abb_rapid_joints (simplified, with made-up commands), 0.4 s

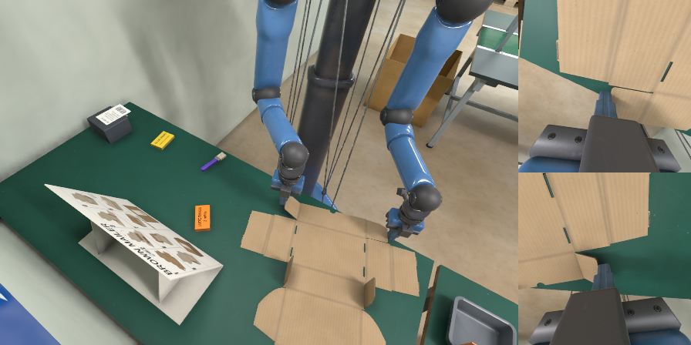R joints -19 -14 115 0 -101 28, 331 -130 62, -1 -1 -100, -15 -99 1, 0. L joints 5 -7 100 -1 -92 -13, 388 243 13, 0 1 -100, -15 -99 -1, 0. Torso joints 759. Base. Camera 859 -193 841, -63 -3 -78, -11 99 5
T_ROB_R: MoveAbsJ [-19.3,-13.8,114.7,-0.5,-101.4,27.8], v10, fine, tool0;
T_ROB_R: g_MoveTo 0.0;
T_ROB_L: MoveAbsJ [4.5,-7.4,99.9,-0.7,-92.5,-13.1], v10, fine, tool0;
T_ROB_L: g_MoveTo 0.0;
Set_torso [759.1];
Set_base [0.0,0.0,0.0];

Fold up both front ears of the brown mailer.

T_ROB_R: MoveAbsJ [-27.4,-10.0,111.3,0.1,-101.4,35.8], v150, fine, tool0;
T_ROB_R: g_MoveTo 0.3;
T_ROB_L: MoveAbsJ [4.5,-7.5,100.0,0.1,-92.7,-13.1], v10, fine, tool0;
T_ROB_L: g_MoveTo 0.2;
